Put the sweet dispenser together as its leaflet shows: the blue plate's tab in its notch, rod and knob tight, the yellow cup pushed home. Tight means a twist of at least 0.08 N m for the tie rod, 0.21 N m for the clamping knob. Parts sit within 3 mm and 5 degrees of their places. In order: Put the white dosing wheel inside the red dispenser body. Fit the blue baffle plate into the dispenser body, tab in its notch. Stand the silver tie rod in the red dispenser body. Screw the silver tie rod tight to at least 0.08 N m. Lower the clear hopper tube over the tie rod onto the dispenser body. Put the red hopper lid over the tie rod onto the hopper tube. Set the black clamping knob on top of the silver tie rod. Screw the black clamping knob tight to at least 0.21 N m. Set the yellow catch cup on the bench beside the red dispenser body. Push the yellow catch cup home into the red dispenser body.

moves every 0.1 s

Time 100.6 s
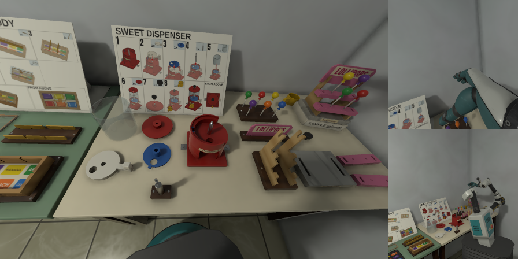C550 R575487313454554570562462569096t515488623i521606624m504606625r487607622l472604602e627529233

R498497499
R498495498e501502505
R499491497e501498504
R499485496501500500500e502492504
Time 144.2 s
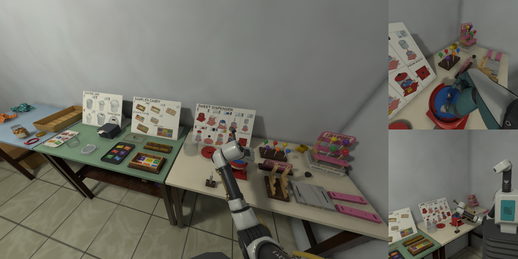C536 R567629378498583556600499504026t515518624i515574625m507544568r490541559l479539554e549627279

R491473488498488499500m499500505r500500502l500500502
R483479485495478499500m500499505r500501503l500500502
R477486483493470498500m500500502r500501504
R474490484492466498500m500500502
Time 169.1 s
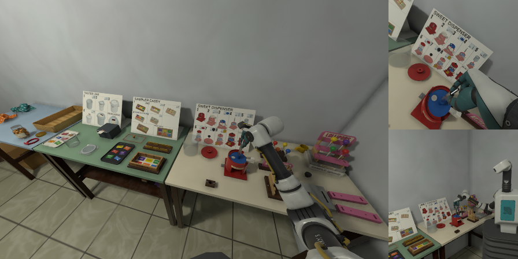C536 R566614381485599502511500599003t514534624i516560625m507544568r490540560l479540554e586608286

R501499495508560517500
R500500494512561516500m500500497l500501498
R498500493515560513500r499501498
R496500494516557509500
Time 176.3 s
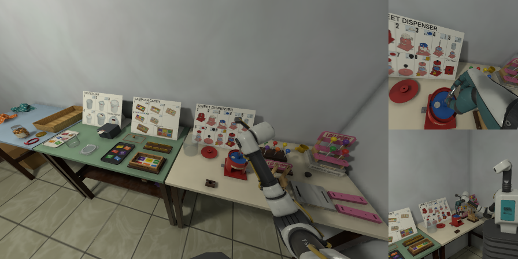C536 R566614380475595521563500578011t515529624i515565625m507544566r490542558l478541553e580613286

R498497502494441484500t500499500m499501504r500500504l500500502
R498498502498443487500m499500502r500500504l500500502
R498498501500445491500m500500502r500500502
R499498501501446495500m500500502r500500502l500500502
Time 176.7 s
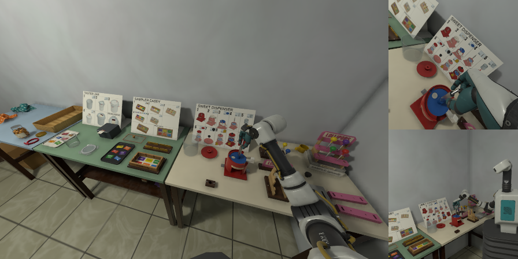C536 R566614381491600497478501598012t515528624i515566625m506545570r490541564l478540556e590603288

R500498500501447499500m500500502
R500498500500446501500m500500502r500500502l501500502
R499498500500446501500r500499501
R497498500500458501500m500500501r500499501
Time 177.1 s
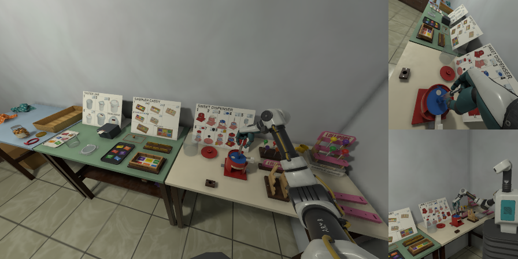C536 R566614381495600492419501559012t515528624i515566625m506544573r490541566l479540559e587595299

R497498499501478500500m500499501l500499501
hold
Rm500499501
R501497498
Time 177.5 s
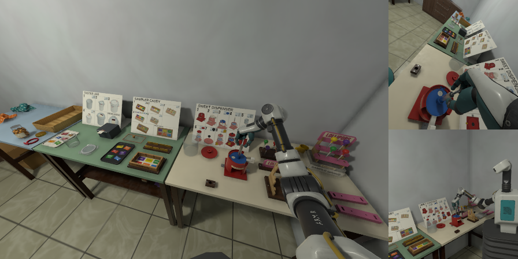C536 R566614381497600492409500542012t515528624i515566625m507543574r490540566l478539559e583593303

R500498499t500503500i500495500
R500498499500502500500
R500499499500505500500t500503500i500495500
R500498498500511500500t500503500i500496500
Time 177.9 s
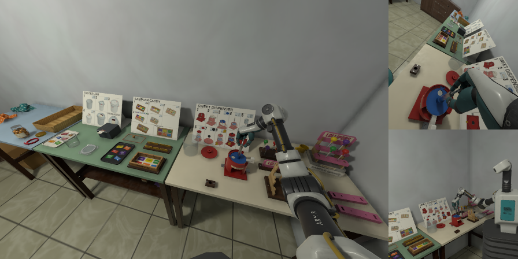C536 R566614381496600492410500544007t515531624i515562625m507543574r490540566l478539559e584593302

R500498498500518500500
R500498498500532500500t500503501i500500499
R500499498500545500500t500499500i500497499
R500499497500552500500t501505499i502491498m500500499r500500499l501500499
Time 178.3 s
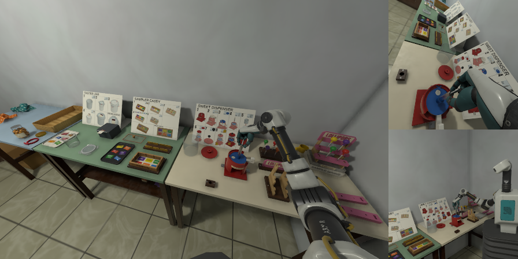C536 R567614381494600494435501576005t515532625i515562625m507543574r490540566l478539559e591597293

R499498497500553501500t501510496i502486496m500500497r500500497l501500497
R500498498500554503500t501512496i502484495
R501498498500556509500i502484494m500500497r500500497l501500497
R502498497501559514500t502511497i503484495m500500497r500500497l501501497
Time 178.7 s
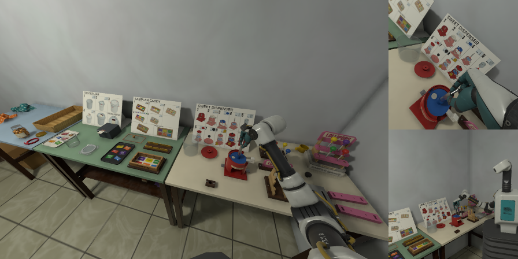C536 R566614381488599499493500600002t515534624i516560626m507543571r490540563l479539557e589606287

R502499495505560517500m500500497r500500497
R501499494509560517500t502512496m500500497r500500497l500500498
R500499493513561516500m500500497r500500497l500500498
R498499493515560513500t501511497i501486495m500500497
